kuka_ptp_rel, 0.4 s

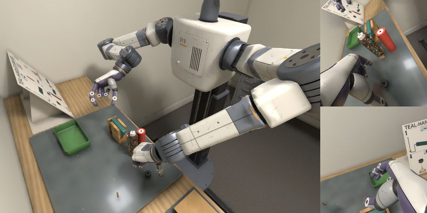R joints 58 47 -68 138 20 -87 130, 499 -92 215, 41 58 -71, 82 -58 0, 52, tips 15 13 124, 23 80 125, 6 80 125, -10 40 66, -21 39 60. L joints -62 139 28 108 157 -18 -74, 482 170 85, 0 0 -100, -24 97 0, 70, tips 15 11 123, 15 -105 124, 6 -44 74, -10 -40 66, -21 -39 60. Torso joints 713. Base. Camera 705 472 647, -52 -59 -62, -77 64 4

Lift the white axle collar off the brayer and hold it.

R: GRIP(51.8)
L: PTP_REL {A1 1.90, A2 0.09, A3 -0.80, A4 0.96, A5 0.15, A6 0.26, A7 1.48}
L: GRIP(52.8)
L: SET_thumb({thumb_x -0.1, thumb_y -15.7, thumb_z -0.4})
L: SET_index({index_x 0.7, index_y 10.9, index_z 2.0})
